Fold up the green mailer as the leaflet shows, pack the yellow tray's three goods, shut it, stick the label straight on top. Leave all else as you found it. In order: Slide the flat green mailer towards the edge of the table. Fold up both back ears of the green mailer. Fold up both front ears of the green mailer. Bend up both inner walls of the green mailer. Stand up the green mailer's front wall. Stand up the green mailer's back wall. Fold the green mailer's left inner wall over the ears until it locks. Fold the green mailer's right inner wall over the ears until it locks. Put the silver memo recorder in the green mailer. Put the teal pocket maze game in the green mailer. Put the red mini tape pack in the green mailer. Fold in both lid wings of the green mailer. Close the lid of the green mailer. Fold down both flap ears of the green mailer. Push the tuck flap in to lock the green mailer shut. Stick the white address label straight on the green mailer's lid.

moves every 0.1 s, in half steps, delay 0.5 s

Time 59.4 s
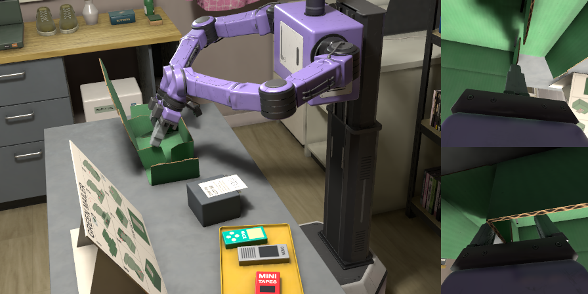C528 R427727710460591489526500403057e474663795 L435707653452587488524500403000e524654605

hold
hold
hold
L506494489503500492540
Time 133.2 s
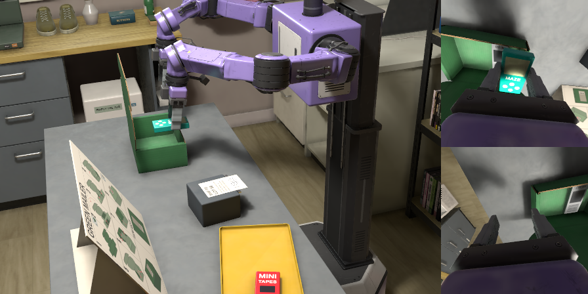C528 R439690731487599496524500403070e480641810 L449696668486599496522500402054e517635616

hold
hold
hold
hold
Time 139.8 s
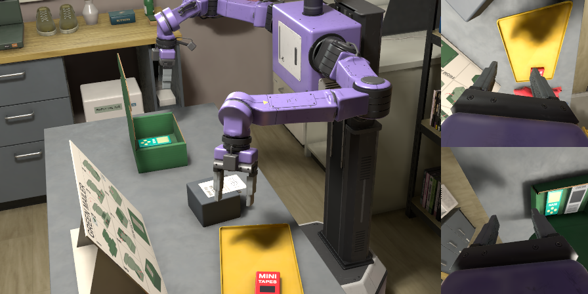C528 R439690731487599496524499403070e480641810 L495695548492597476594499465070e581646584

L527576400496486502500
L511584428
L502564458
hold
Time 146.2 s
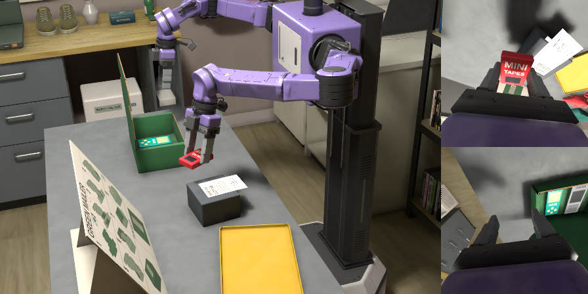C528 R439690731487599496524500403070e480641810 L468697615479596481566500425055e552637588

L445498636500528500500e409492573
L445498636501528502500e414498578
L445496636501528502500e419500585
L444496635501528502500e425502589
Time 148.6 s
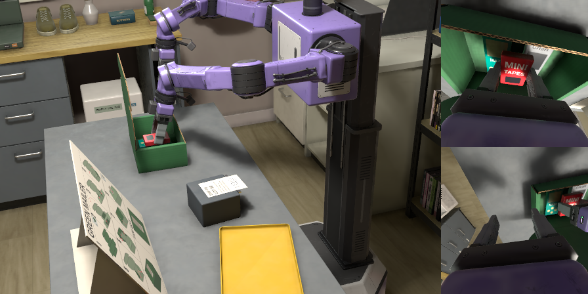C528 R439690731487599496524499403070e480641810 L434719682472596493523500403055e508647628

L500500500500500500515
hold
hold
hold
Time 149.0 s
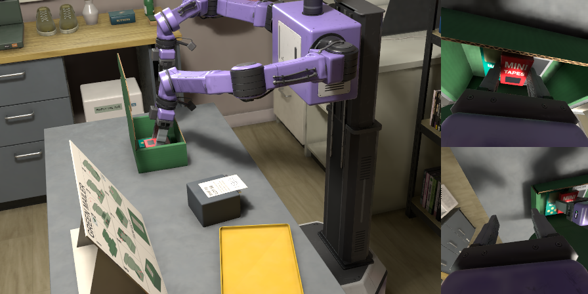C528 R439690731487599496524499403070e480641810 L434722682472596493523500403055e508649628

L500482500
L500452500
L500422500e507462491
L502404499e506454493
R496494495498494505500 L504396494e512454486
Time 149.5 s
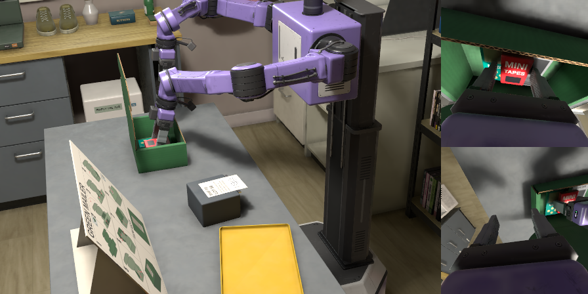C528 R439690731487599496524499403070e480641810 L434722682472596493523500403070e508649628

R486486482495484515500 L506392484500502500500e516452480
R476478473491474525500 L516400465500508504500
R471474467489468531500 L527418436499514507500
R469472463488466533500 L539436412499520509500
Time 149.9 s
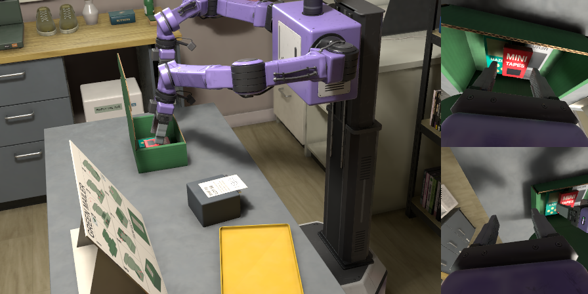C528 R439690731487599496524499403070e480641810 L434714682472596494523500403070e508645628

R468470461486466534500 L545450396500524511500e575492396
R473476468488472529500 L546458389498524512500e587504393
R482484479 L546460389499526513500e594512399
R492492491496492510500 L546460389499526513500e602514407
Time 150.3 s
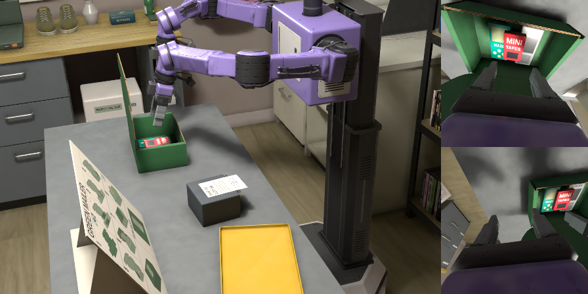C528 R437688729479598492533499406070e480642810 L436698679470595494521501402070e511638624

L546460389499526513500e607516415
L538468406498520510500e590518436
L526480439e558510462
L512492471499506503500
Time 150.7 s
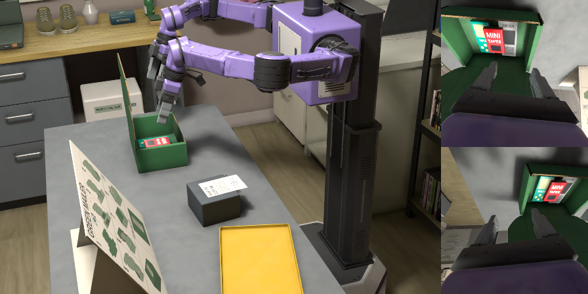C528 R432683723465591480550500413070e480644812 L443689661463593499507501400070e526636605

hold
hold
hold
R470500487497500508500 L468500496499500509500
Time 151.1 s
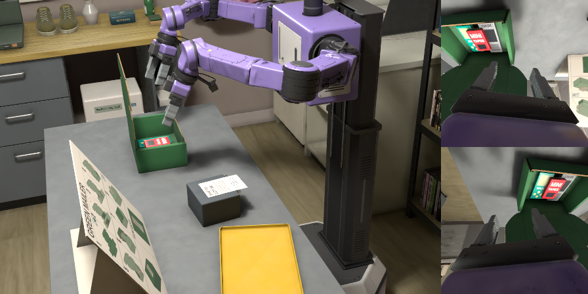C528 R432683722463591479551500414070e481644812 L450683645457590503495501400070e540638594

R441500473491500515500e487520479 L434500493502500519500
R415502464488500523500 L407502490502500525500
R403504461486500523500 L395502488501500528500e468524516
R399500462487500521500 L392500485501502523500
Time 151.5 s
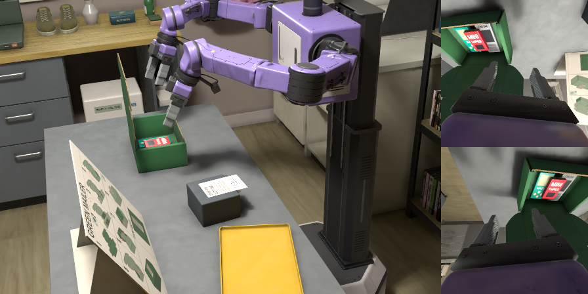C528 R431683723463591479551500414070e481644812 L450683644457590503494501400070e541638593

R405498466490500517500 L399498487502502519500
R433496465 L423496498
R466498467498502505500 L453498513501498506500
R494498475499514503500 L482498519500484504500
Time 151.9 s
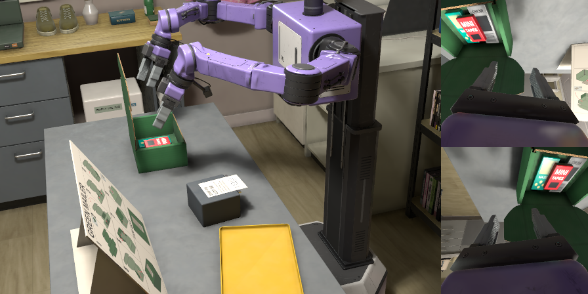C528 R421683718455586474550501414070e478647808 L438683643447585504493500400070e537640595

R509498485499530503500e490496476 L501498517499470503500
R517500493498540501500 L512498512501460502500e485486515
R521500493498542501500e491488473 L515498515501458502500e482484519
R533502490500534500500e492484477 L525500522500464500500e488490514
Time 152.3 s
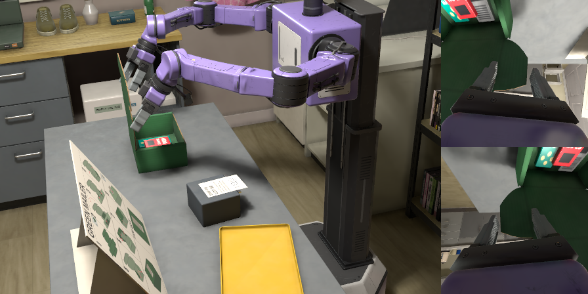C528 R409683713450582471550500414070e476649803 L426683642442581505493501400070e532642598

R544500486500524500500e496482484 L534498533500474500500
R558498473 L539498551
R562498461 L539496562
R548498464 L527498549
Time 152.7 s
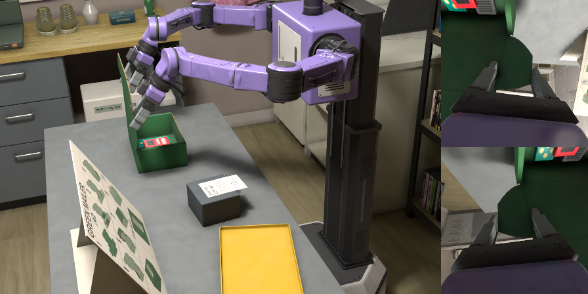C528 R409683712445581479536501407071e474648799 L425683644441580495508500400071e529639601

L515498531
L505500513
R505500496499500498500
hold
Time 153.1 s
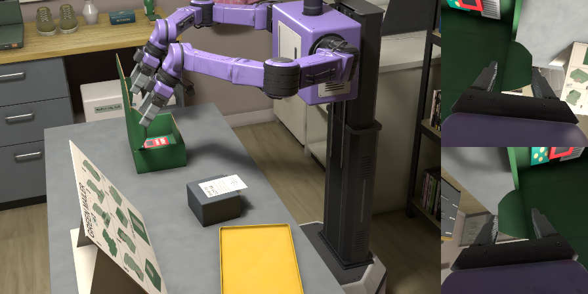C528 R416683709443581487523501403071e474645796 L430683648442580486523500403071e527637603

hold
hold
R506500499500502500460 L503500503500498500460
R510500498500506500460 L509500505500494500460
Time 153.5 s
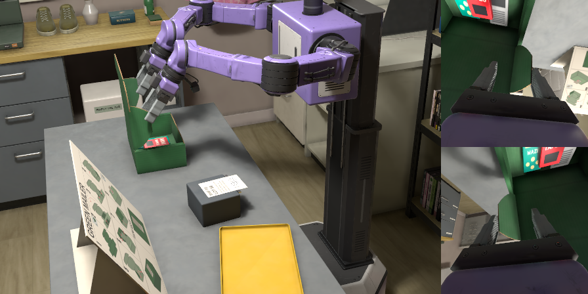C528 R420683706443581487523501403070e473644794 L433683653442580486523500403071e526636604

R514502498500508500460 L512500508502492499460
R512504497500508500469 L512502508502492499469
R508502499500506500500
R504502500 L503500503500496500500
hold
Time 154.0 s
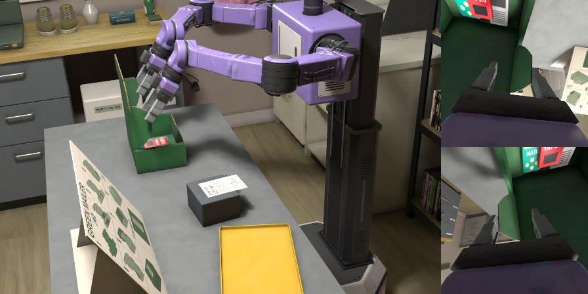C528 R421683706443581487522501403059e473644794 L433683653442580486523500403059e526635604

L501500502
hold
hold
hold
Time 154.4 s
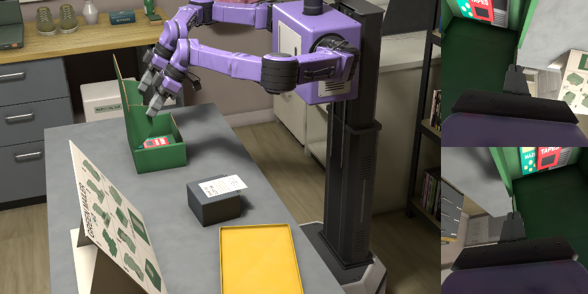C528 R423683705442581489519500402002e473643793 L434683654442580484527500404002e526634605

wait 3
L501500502
L503500503
hold
hold
L501500502
hold
hold
R501510502497502512500 L503510501497500512500e507516491
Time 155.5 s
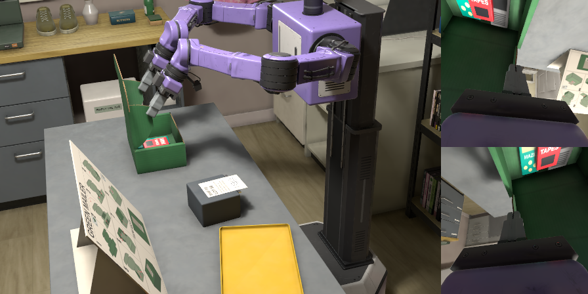C528 R423683705442581489518500402002e473643793 L435683655442580483528500404002e526634605

R503520503494500527500 L505520502494498527500
R503528503492500538500 L507528501492498538500
R503532503491500541500e505534522 L505532502491498541500
R501534502491500541500e503538518 L504534500491498541500
R501536502492500543500 L503536501491498541500
R498536501492498543500 L500538500492498543500
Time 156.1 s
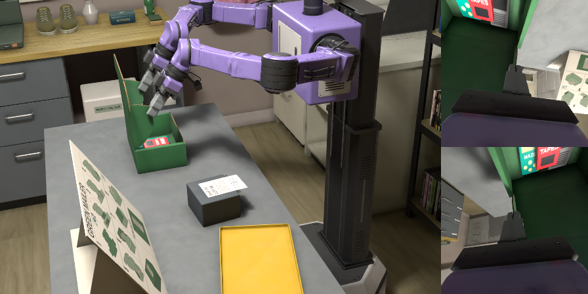C528 R423683706441580489518500402002e473643793 L435683655442579483528500404002e526634605

R494538501490498543500 L498540501492498543500
R491540499490500543500 L496542500492498543500
R491542499490500543500 L494544501492498543500
R488542498490500543500 L491544499492498543500
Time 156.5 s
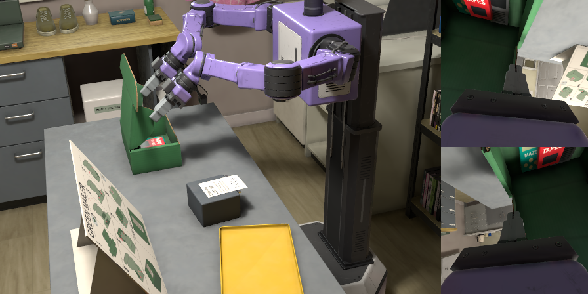C528 R424687706425564485519499402002e474648798 L436687655425563479528501404002e528639602

R488540498491500541500 L491544499493498540500
R491528499493500529500 L494532501495498528500
R496516500
hold
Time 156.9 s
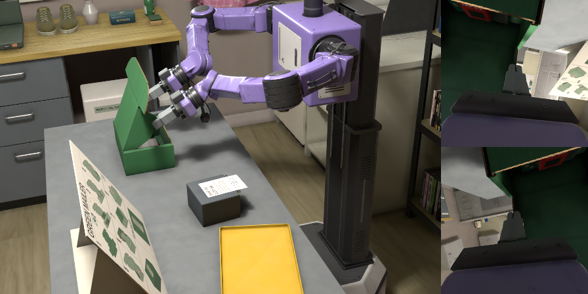C528 R423694706411541480521497402002e475656799 L436694655412540475528502404002e527648602

hold
hold
hold
L500502500502500499540
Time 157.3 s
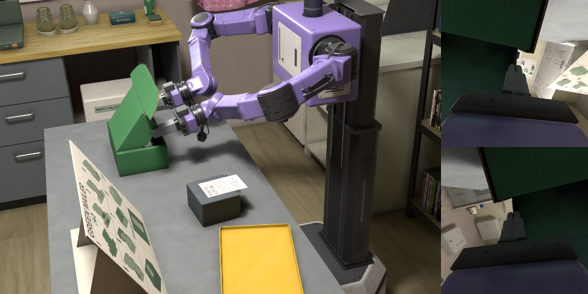C528 R421700706405521478522496402002e475662798 L435700655406519472529503404002e525656604

L500502500502500499540
L500502500502500499540
L500500500502500499540
L500500500500500500540
L500500500500500500521
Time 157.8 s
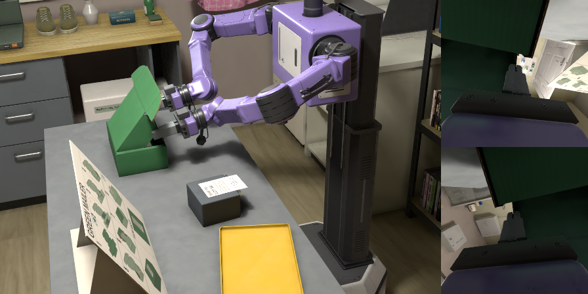C528 R421700706404519478522496403002e475662797 L435700655406518472529503404002e525656604

hold
hold
L523490503501502497500
L562476513501504491500
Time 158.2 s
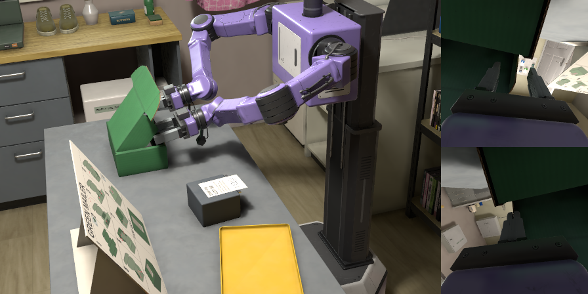C528 R421700706405520478522496402002e475662797 L435700656406518472529504404084e525656604

L595458518502506480500
L606444518503506466500
L585424512505506456500
L553402508508504451500e540428472
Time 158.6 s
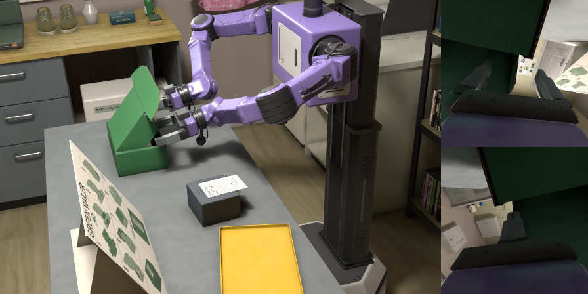C528 R421700706405520478522496402002e475662797 L435700656406519472529503404094e525656604

Re503508501 L526384504511502450500e531420485
L510374504513500449500e517418499
L504368505515500448500
L501366506515502448500
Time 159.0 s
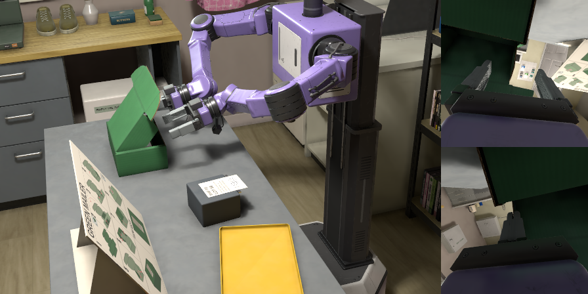C528 R421700706405520478522496402002e475662797 L448694658408530475527502404094e530653600

L483382505515502448500
L455410502515502448500e463446546
L420448497515502448500e439470561
L390480492514502451500e419490576
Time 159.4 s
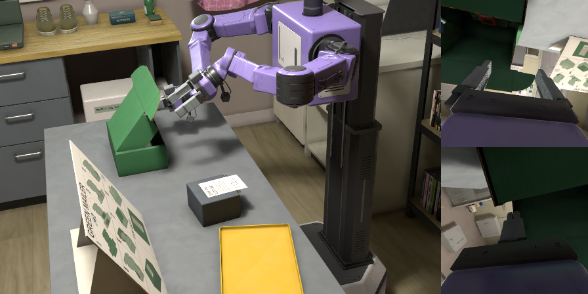C528 R421700706405520478522496402002e475662798 L453677658419555478526500404094e535641596

L385522490512502456500e416510579
L400566490510504463500e425532569
L423606492507508471500e439552552
L437628490508510477500e453564537
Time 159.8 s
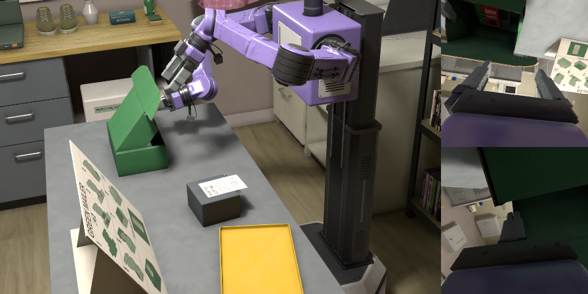C528 R421700706405520478522496402002e475663798 L447658658441579484526500403094e531627603

L455616491504508483500e466558527
L473580492
L488540497500502496500
hold
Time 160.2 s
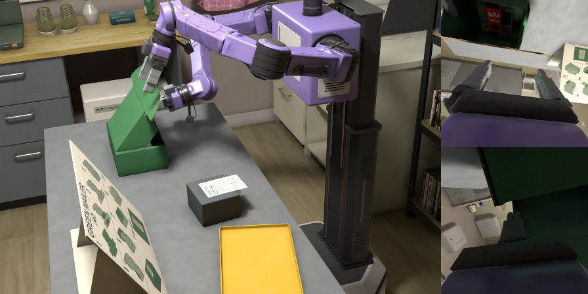C528 R421700706405520478522496403002e475663798 L430665657460591491523500403094e519630614

hold
hold
R500500500501500502540
R500500500501500502540
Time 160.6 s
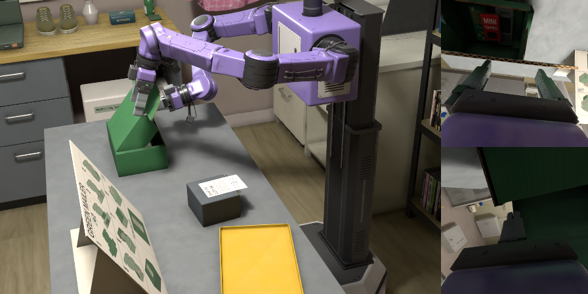C528 R421700706405520478522496403002e475663798 L425679656467594494520500402094e515637618

R500500500501500502540
R500500500501500502540
R500500500501500502540
R500500500501500502521
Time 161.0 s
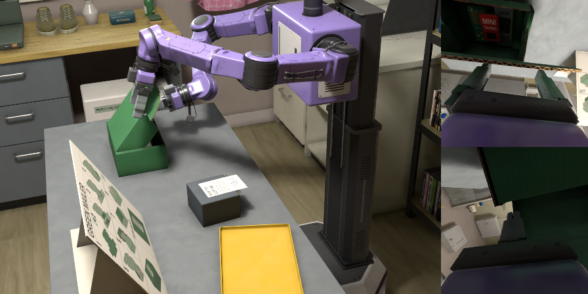C528 R421700706405520478522496402004e475663798 L424679656467594494520500402094e514638618

hold
hold
R507498501499500498500
R540492511501500493500
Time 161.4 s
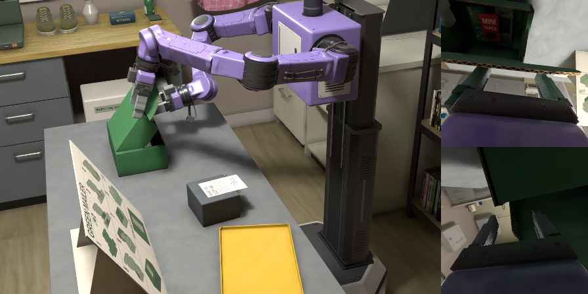C528 R421700706404520478522497402084e475663798 L424679656467594494520500402094e515638618

R580488525505498487500
R611490537510496476500
R625496543514494466500
R620500542515494459500
R610502538516496456500 L504504500
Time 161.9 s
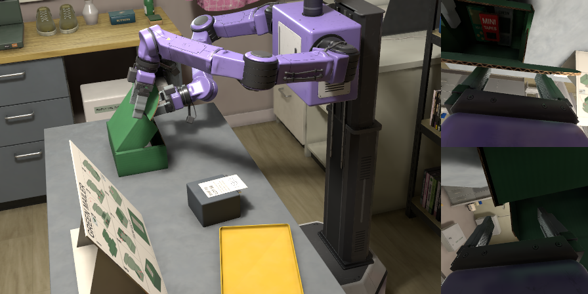C528 R422700706404520478522497402094e475663798 L424680656467594494520500402094e515638618

R591496531515498454500 L517520504499500503500
R575490523515498453500e506478519 L534536507499500507500
R563484516514500451500e500472511 L544552512498500510500
R556480515514500451500e499468503 L549560512498502510500
